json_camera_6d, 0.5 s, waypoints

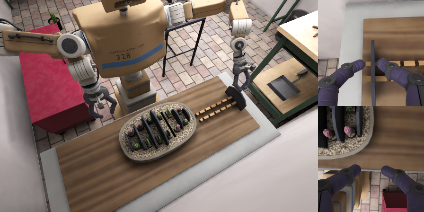R -227 32 709, 9 64 76, -89 40 -23, 31, tips 0 -24 146, 0 24 147. L 451 -97 887, 31 85 42, -88 43 -22, 18, tips 0 18 146, 0 -17 147. Base. Camera 872, 3 -46 -89
{"right": {"position": [-0.227, 0.032, 0.709], "rotation": [0.452, 0.656, -0.604, -0.888, 0.396, -0.234], "gripper": 0.031, "thumb": [0.000, -0.024, 0.146], "index": [0.000, 0.024, 0.147]}, "left": {"position": [0.451, -0.097, 0.887], "rotation": [0.369, 0.296, -0.881, -0.876, 0.427, -0.224], "gripper": 0.018, "thumb": [0.000, 0.018, 0.146], "index": [0.000, -0.017, 0.147]}, "base": [0.000, 0.000, 0.000]}

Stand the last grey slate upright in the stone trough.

{"right": {"position": [-0.227, 0.032, 0.709], "rotation": [0.452, 0.656, -0.605, -0.888, 0.397, -0.233], "gripper": 0.031, "thumb": [0.000, -0.023, 0.146], "index": [0.000, 0.024, 0.147]}, "left": {"position": [0.448, -0.077, 0.920], "rotation": [0.366, 0.293, -0.883, -0.875, 0.431, -0.220], "gripper": 0.018, "thumb": [0.000, 0.018, 0.146], "index": [0.000, -0.017, 0.146]}, "base": [0.000, 0.000, 0.000]}
